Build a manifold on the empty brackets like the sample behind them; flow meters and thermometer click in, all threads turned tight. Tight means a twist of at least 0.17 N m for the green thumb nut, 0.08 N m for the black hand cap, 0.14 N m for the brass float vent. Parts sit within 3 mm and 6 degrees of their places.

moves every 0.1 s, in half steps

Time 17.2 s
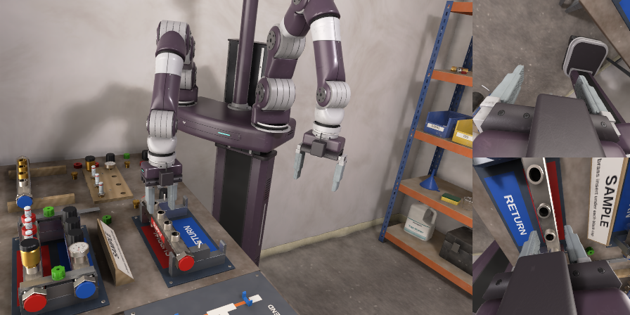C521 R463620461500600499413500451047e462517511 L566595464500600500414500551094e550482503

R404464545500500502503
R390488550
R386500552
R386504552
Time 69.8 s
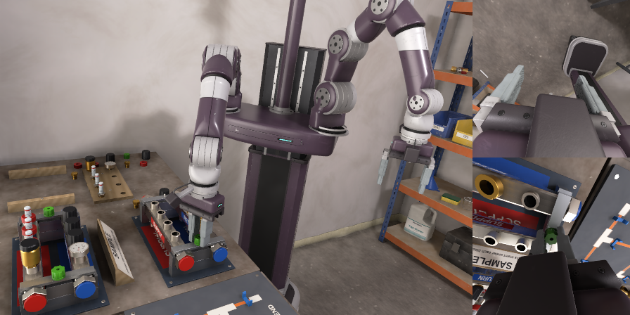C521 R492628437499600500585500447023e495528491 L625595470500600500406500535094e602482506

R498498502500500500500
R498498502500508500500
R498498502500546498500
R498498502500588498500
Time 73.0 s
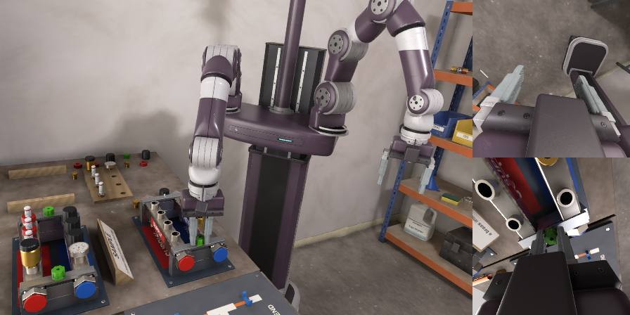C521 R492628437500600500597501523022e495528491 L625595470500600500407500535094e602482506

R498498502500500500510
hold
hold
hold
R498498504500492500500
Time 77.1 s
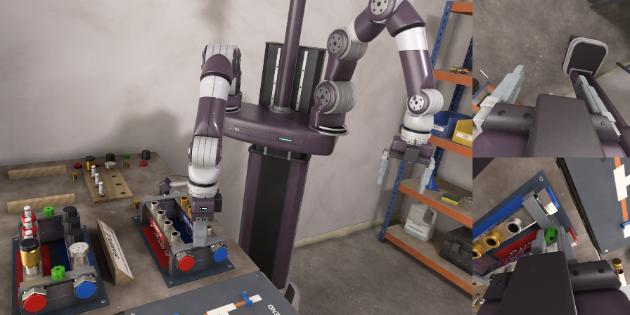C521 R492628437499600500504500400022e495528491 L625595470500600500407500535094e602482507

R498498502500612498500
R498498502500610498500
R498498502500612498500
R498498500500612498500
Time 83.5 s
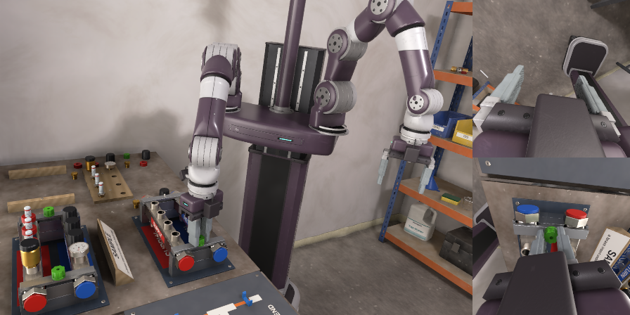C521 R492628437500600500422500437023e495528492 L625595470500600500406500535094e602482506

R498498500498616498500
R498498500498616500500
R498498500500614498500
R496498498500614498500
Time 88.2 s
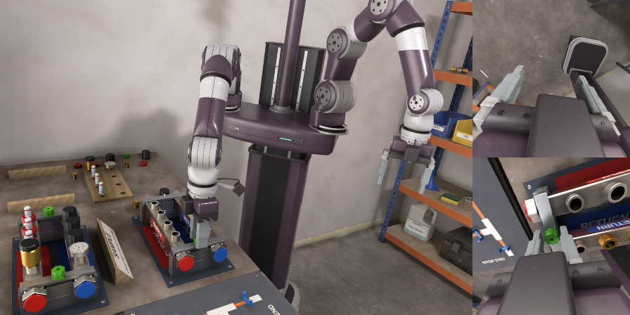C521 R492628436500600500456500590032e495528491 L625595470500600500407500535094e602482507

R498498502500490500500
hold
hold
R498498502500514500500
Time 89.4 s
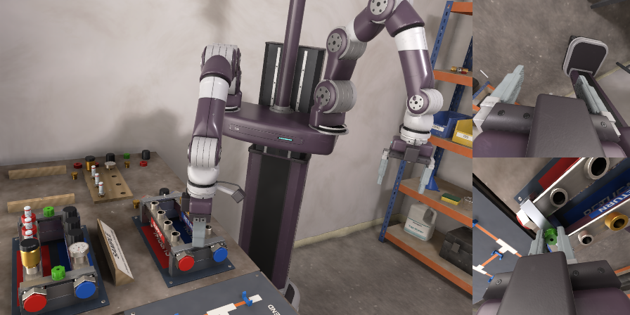C521 R492628437500600500497500600023e495528491 L625595470500600500407500535094e602482507

hold
hold
hold
R498496504
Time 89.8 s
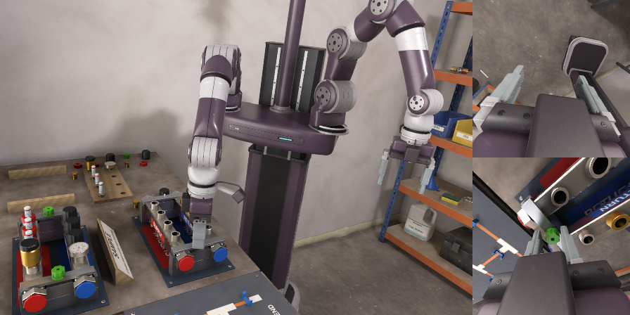C521 R492628436500600499497501600034e495528491 L625595470500600500406500535094e602482507

R498484504
R497468506
R482452522
R462448544500498500500
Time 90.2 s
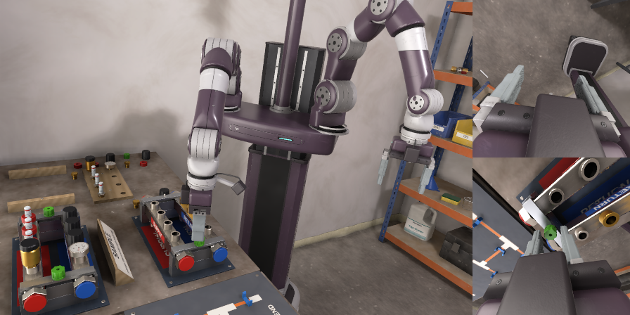C521 R490622438500600499497501600034e494522493 L625595470500600500407500535094e602482507

R442468567
R425496587502498500500
R418508596502496500500
R416510596
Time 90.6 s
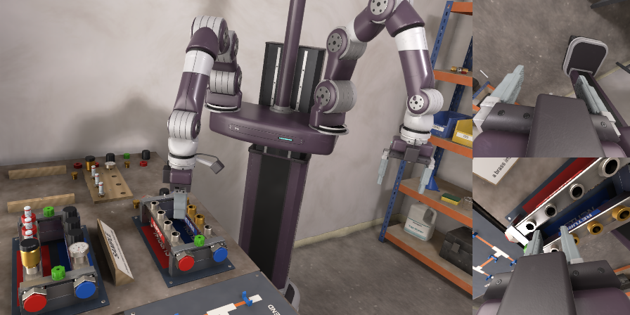C521 R476619455500600499495501600034e485511501 L625595470500600500407500535094e602482507

R418510594500496502500
R418512596
R420512595502496502500
R418512596
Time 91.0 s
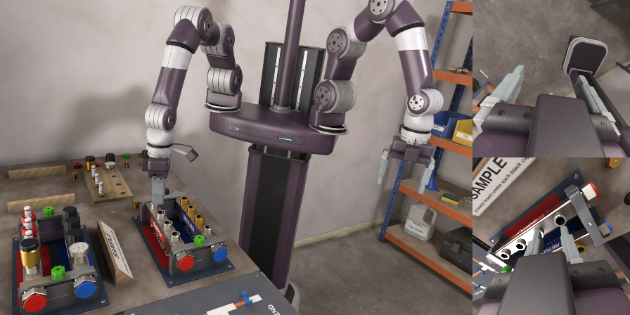C521 R459622476500600499492501600034e474506510 L625595470500600500406500535094e602482507

R418512596502496502500
R422512597
R424510599500496502500
R429510603
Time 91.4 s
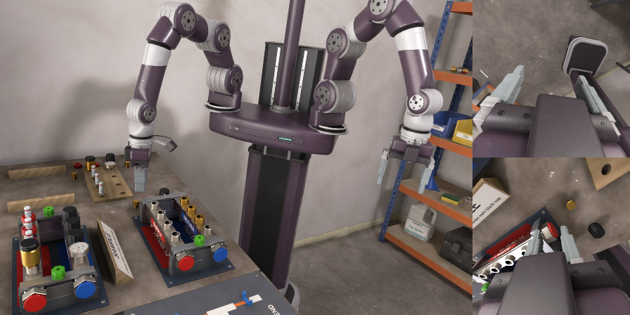C521 R442625497500600499490501599034e461505520 L625595470500600500407500535094e602482507

R431512604502498500500
R433512608502496500500
R437512610502496502500
R442512612502496502500
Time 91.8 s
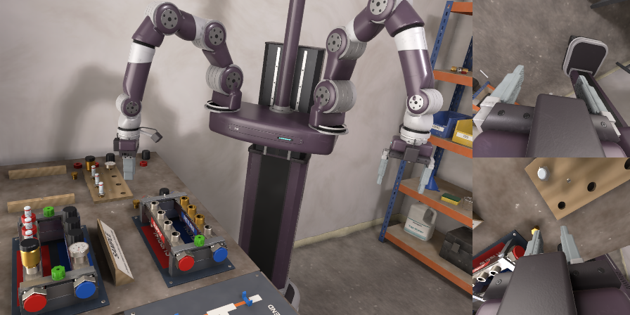C521 R428627519500600499487501599034e449505534 L625595470500600500407500535094e602482506

R450512613502496502500
R452512617502496502503
R454512618
R460512620502498502500
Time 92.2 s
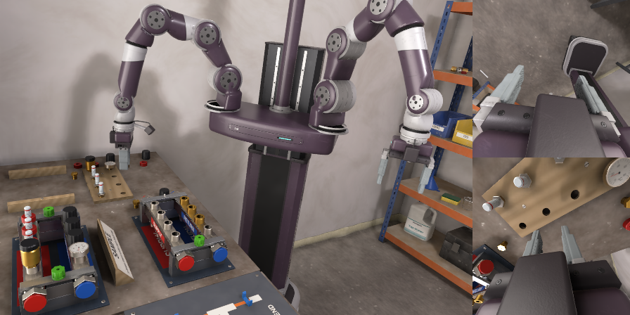C521 R417630544501600499485501599037e440507551 L625595470500600500407500535094e602482506

R464512620502496502500
R468514619
R469512621502496502500
R470512621
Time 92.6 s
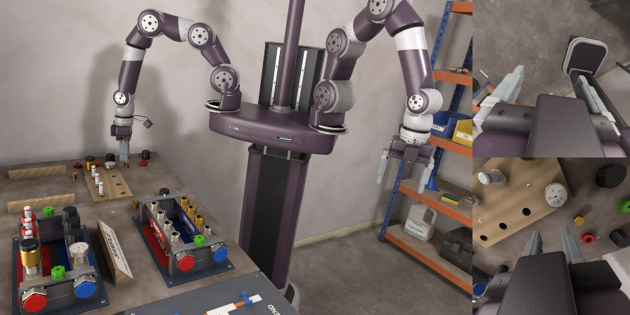C521 R410633570500600498482502598037e435511569 L624595471500600500406500535094e602482506

R470512621502498502500
R470512621502496500503
R474510613
R477510598504498502500
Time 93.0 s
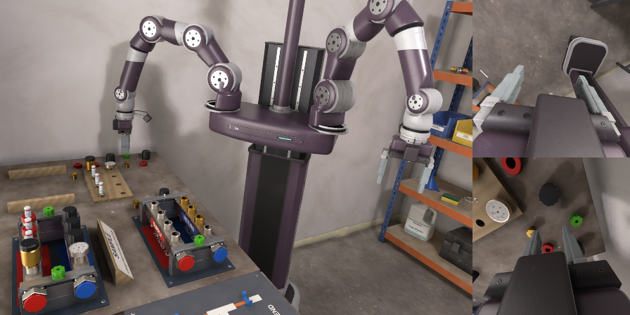C521 R404635595500600498480502598040e434517586 L624594471500600500406500535094e602482506

R484516566504498502500
R493520533
R497512512
hold
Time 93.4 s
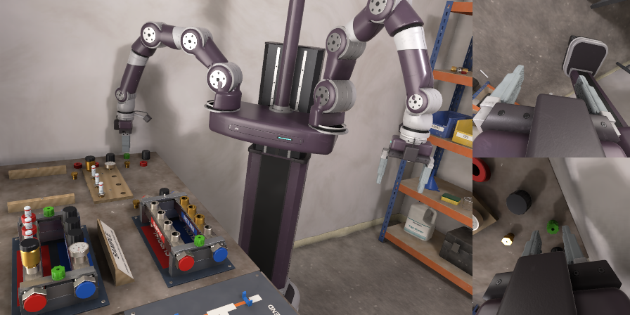C521 R402639605500600499479501598040e433521592 L624594471500600500406501535094e602482507

hold
hold
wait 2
R502498498
hold
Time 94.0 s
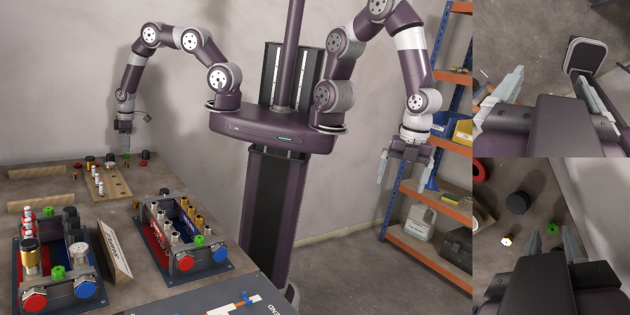C521 R402639604500600500479500598040e434521592 L624594471501600500407501535094e602482507

hold
hold
R502506502
R502516502500502500500
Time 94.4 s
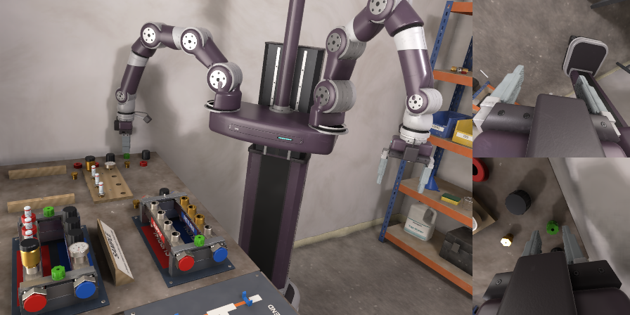C521 R402640605500600500479500598040e433522592 L625594471500600500407501535094e602482507

R502526502
R502534504500502500500
R502530502
R502518500
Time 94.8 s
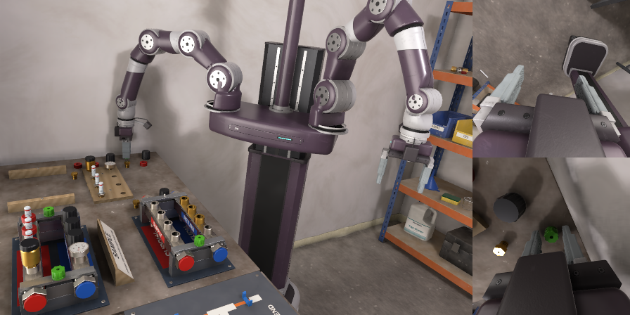C521 R402646605500600500481500598040e432527593 L624594471500600500407501535094e602482507

R502508500
hold
hold
R502498500500500500479
hold
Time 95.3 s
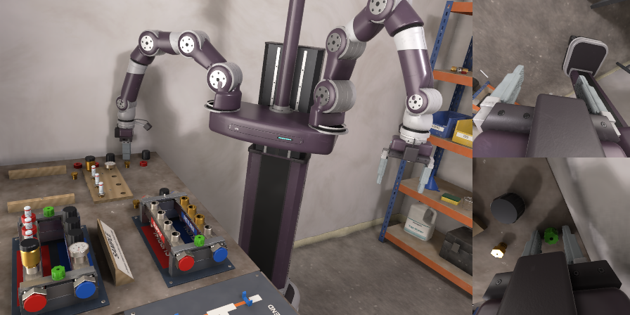C521 R402647605500600500481500598040e431528593 L624594471500600500407501535094e602482507

hold
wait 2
R500498498500500500496
hold
hold
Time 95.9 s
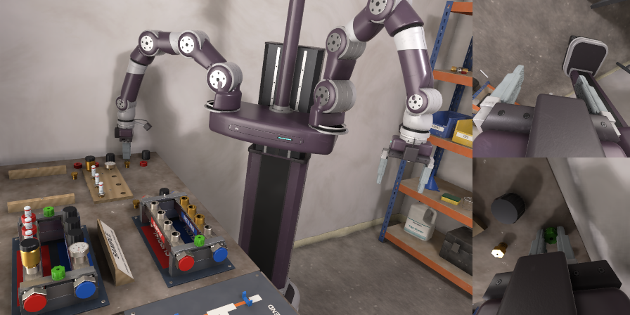C521 R402647605500600500481500598022e431528593 L624594471500600500407501535094e602482507

R502498500
R502494500
R502484500
R503470494500494500500
R509460467500472500500
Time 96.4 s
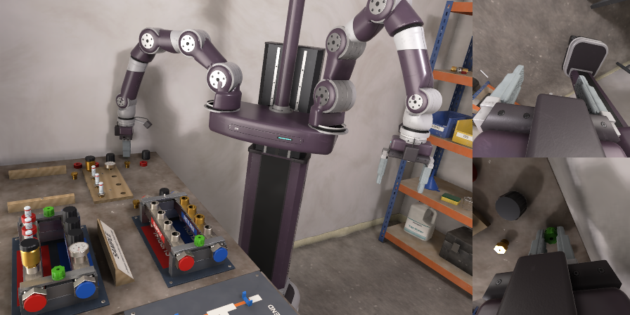C521 R403644605500600500479500598022e432525593 L624594471501600500406501535094e602482507

R516456436500448500500
R524464410500426500500
R527476395500412500500
R528482389500408500500
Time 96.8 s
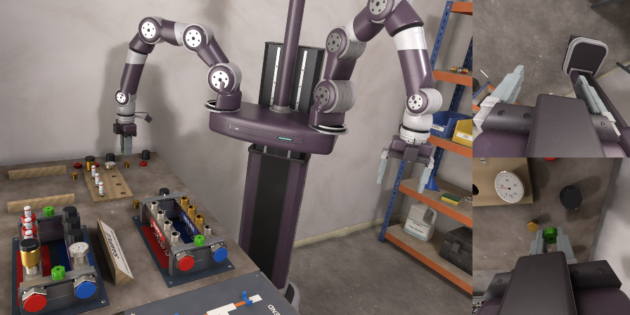C521 R407637587499600501433499574022e434516580 L625595471501600500406501535094e602482507

R528482387498406498500
R528482387498406498500
R528484389498406500500
R529484391498406500500
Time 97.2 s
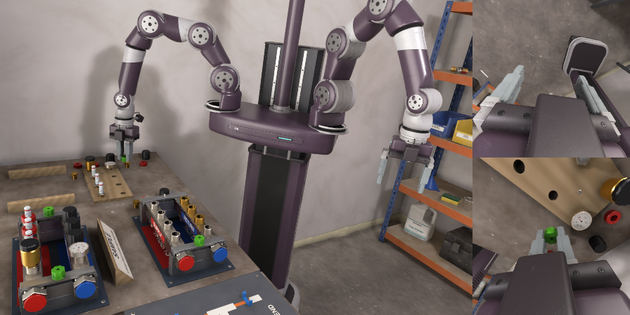C521 R412633563499600500401499513022e436511563 L624595471501600500407501535094e602482507

R530482389498406500500
R530482389498406498500
R530482389500406498500
R533482391498406500500
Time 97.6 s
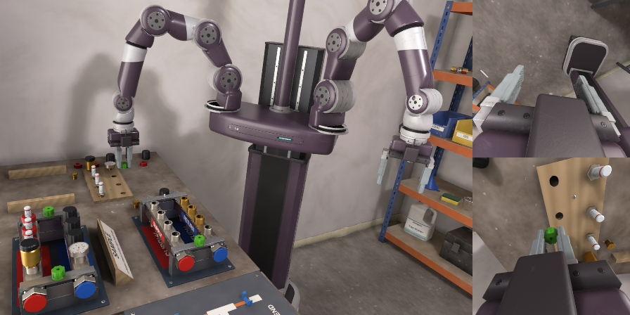C521 R418629539500600501417500445022e442507546 L625595470501600500407501535094e602482507

R541484394498406500500
R551482399498406500500
R562482406498406498500
R575482415498408498500
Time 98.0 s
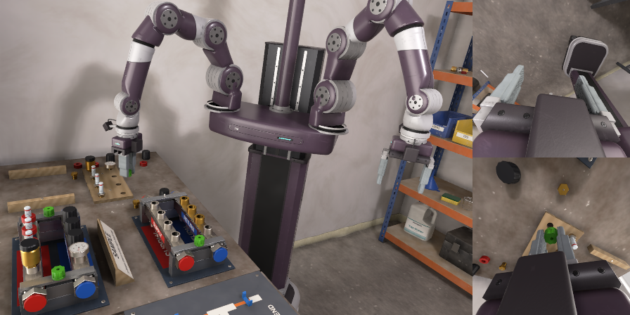C521 R429626517499600500473500404022e451505532 L625595470501600500407501535094e602482507

R585482420498406498500
R596482427500408498500
R601484435500412498500
R595484443498418498500
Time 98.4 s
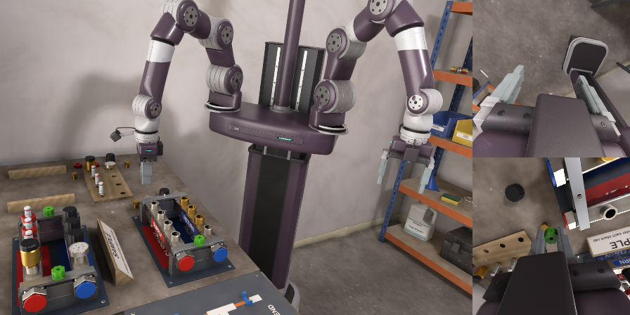C521 R448622500499600501540501409022e466501522 L625595470501600500406501535094e602482507

R584488452498430498500
R555502469500454498500
R527512486500476498500
R509510493
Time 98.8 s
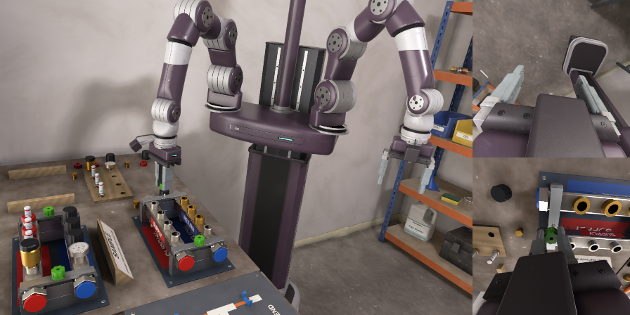C521 R461622493500600500571501430022e474501517 L625595470500600500407500535094e602482507

hold
R500500502
hold
hold
hold
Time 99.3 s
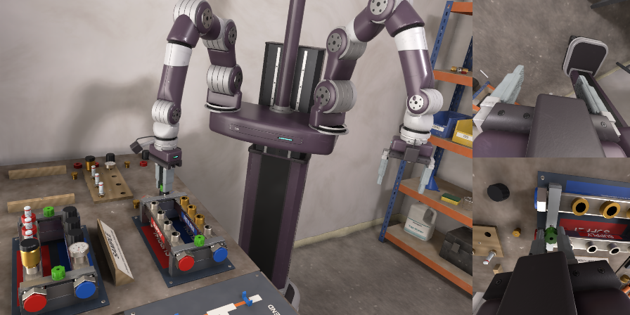C521 R461623492500600500571500430022e474502517 L625595470500600500407500535094e602482507

hold
R498500504
hold
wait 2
R502504502500494500500
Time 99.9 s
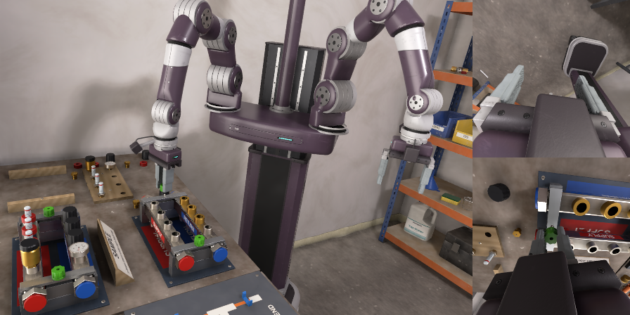C521 R461623493500600500571500430022e473502517 L625595470500600500406500535094e602482507

R502510502500490500500
R502514504
R502514504498498500500
R500514502498498500500
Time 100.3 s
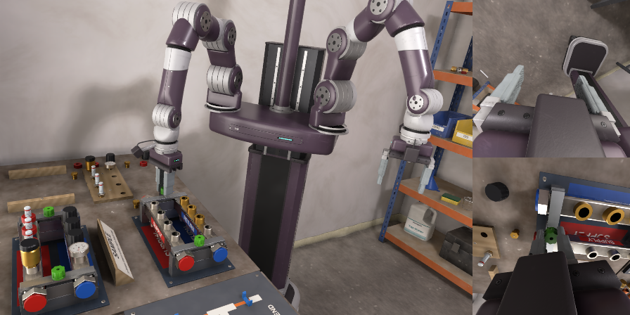C521 R462626493500600500575500433022e473504516 L625595470500600500407500535094e602482507

R500512502
R500506502
hold
hold
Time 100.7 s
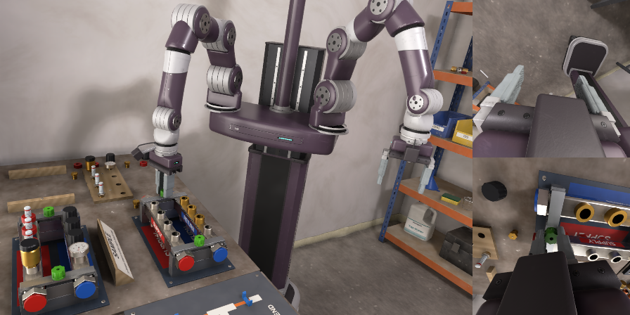C521 R461627493500600499575500434023e473505515 L625595470500600500407500535094e602482506

R500502504500550500500
R500502504500598498500
R500502502500614498500
R500502502500616498500
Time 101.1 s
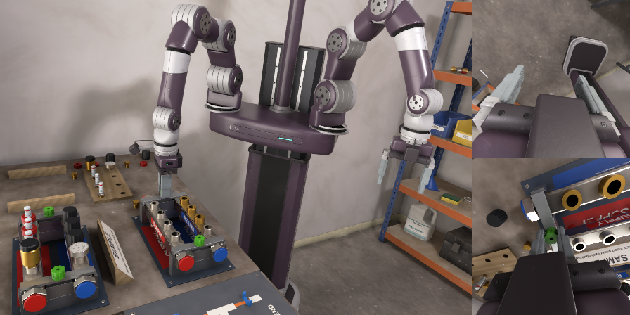C521 R461627493499600499527500404023e473505515 L625595470500600500407500535094e602482506

R500502502500620498500
R500502502500620498500
R500502502500618498500
R500502502498616498500
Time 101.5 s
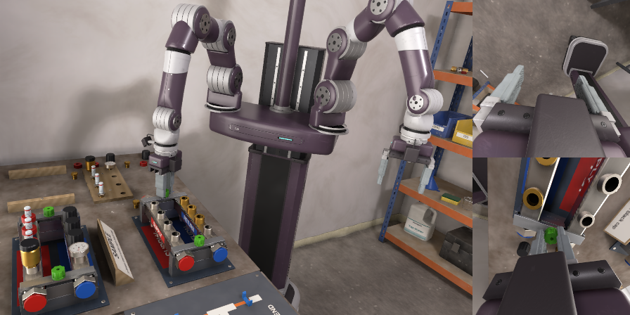C521 R461627493499600500442500418023e473505515 L625595470500600500407500535094e602482506

R500502500498618498500
R500502500500618498500
R500502500500620498500
R500502500498618498500
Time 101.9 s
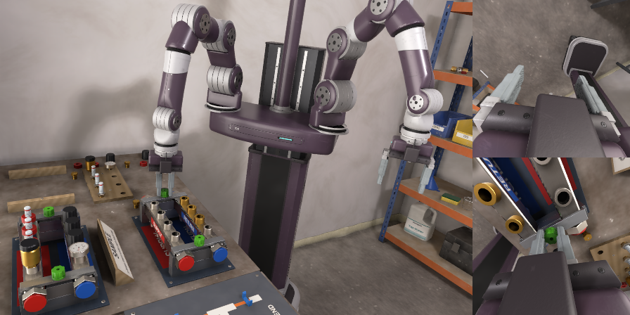C521 R462628493500600500400500494023e473505514 L625595470500600500407500535094e602482507

R500502500498616498500
R498502500498616498500
R498502500500620498500
R498502500500618498500
